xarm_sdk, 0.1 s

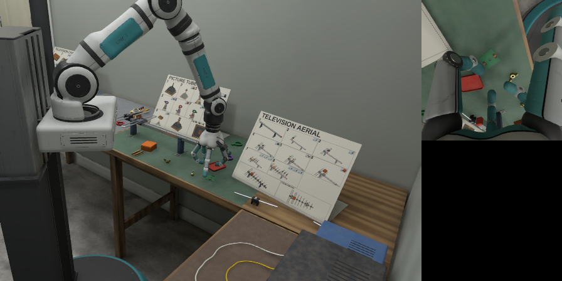R 525 120 61, 0 1 -100, -77 64 1, 47, tips 0 -32 133, 113 -36 130, 19 25 133, -19 25 133, -113 -36 129. Base. Camera 229 -1012 676, 23 89 -40, 97 -22 7
arm.set_servo_cartesian([524.9, 120.5, 61.1, 179.5, 0.1, -129.5])
arm.set_gripper_position(253)
arm.move_thumb(0.0, -31.5, 132.7)
arm.move_index(112.6, -36.2, 129.6)
arm.move_middle(18.8, 25.4, 132.7)
arm.move_ring(-18.5, 25.4, 132.8)
arm.move_little(-112.6, -36.4, 129.5)
base.move(0.0, 0.0, 0.0)

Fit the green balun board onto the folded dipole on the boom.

arm.set_servo_cartesian([532.6, 112.6, 51.1, 180.2, 0.0, -128.0])
arm.move_thumb(0.0, -31.6, 132.6)
arm.move_index(113.3, -36.4, 129.1)
arm.move_middle(19.0, 26.0, 132.1)
arm.move_ring(-18.5, 26.0, 132.4)
arm.move_little(-112.6, -36.3, 129.5)
base.move(0.2, -0.1, 0.0)
